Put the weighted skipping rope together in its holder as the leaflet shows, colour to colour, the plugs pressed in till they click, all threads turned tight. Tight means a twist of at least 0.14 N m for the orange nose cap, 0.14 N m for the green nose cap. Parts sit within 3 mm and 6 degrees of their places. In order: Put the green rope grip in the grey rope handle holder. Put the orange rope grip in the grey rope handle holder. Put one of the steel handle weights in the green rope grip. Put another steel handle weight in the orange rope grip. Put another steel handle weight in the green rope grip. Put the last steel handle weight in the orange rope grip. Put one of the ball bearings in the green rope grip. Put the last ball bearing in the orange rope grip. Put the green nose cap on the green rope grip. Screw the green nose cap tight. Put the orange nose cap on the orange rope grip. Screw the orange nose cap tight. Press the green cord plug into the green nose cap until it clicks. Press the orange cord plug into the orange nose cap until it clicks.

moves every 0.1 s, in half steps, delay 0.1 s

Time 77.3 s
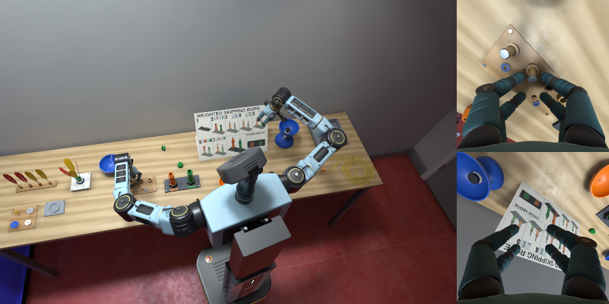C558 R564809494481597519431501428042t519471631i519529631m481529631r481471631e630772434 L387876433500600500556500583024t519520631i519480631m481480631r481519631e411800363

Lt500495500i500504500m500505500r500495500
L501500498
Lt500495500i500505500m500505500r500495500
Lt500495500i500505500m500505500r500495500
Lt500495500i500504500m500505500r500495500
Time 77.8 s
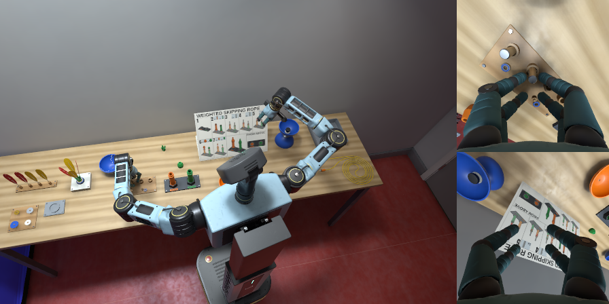C558 R564809494481597519431500428042t519471631i519529631m481529631r481471631e630772434 L387876433500600500556500583016t519515631i519483631m481485631r481515631e411800363

Lt500495500i500504500m500505500r500495500
Lt500499500i500499500m500505500r500495500
Lm500505500r500495500
Lm500505500r500495500
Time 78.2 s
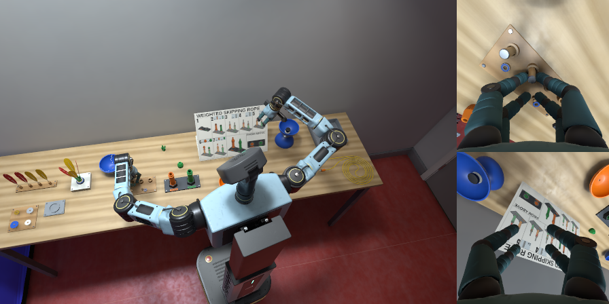C558 R564809494481597519431500428042t519471631i519529631m481529631r481471631e630772434 L387876433500600500556500583011t519512632i519485631m481490631r481510631e411800363

Lt500497499i500503499m500501499r500498499
Lt500491496i500513495m500510494r500489494
Lt500484492i500523489m500520488r500480488
Lt500481490i500529485m500526484r500475484
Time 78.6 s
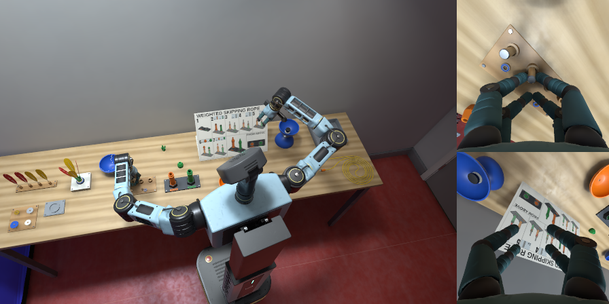C558 R564809494481597519431500428042t519471631i519529631m481529631r481471631e630772434 L387876433500600500556500583010t519511631i519485631m481493630r481506631e411800363

Lm500524485
Li500528485
hold
L501494498
L501474498
L503446497500502500500
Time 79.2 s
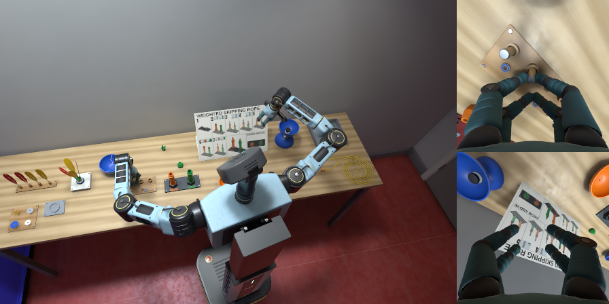C558 R564809494481597519431501428042t519471631i519529631m481529631r481471631e630772434 L387876433500600500556500583007t519509630i519486631m481495629r481505630e411800363

L521422492498518504500
L544408489499538508500
L574414483499564513500
L598428483497584516500
